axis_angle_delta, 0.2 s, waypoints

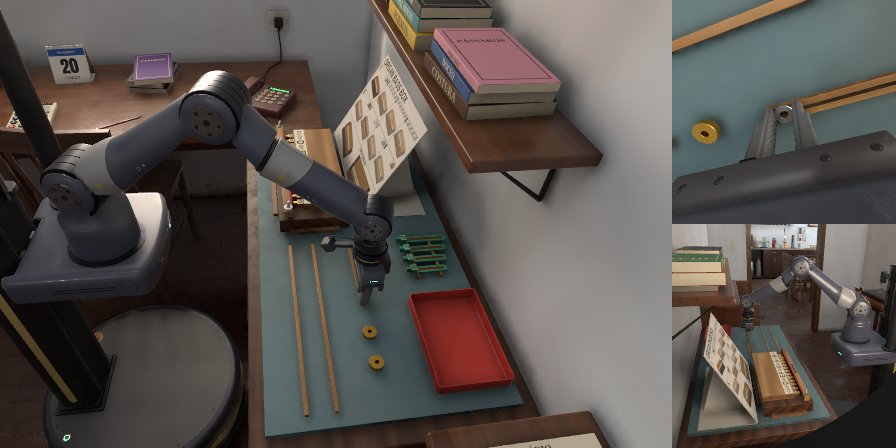R 619 -170 33, -1 0 -100, 0 100 0, 21. Base. Camera 444 -788 830, 12 72 -68, 99 -13 4

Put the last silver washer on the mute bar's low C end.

position: 0.1 1.0 5.0; rotation: -0.39 -0.69 0.60 0.6; gripper: 0.0
base: 0.0 0.1 0.0
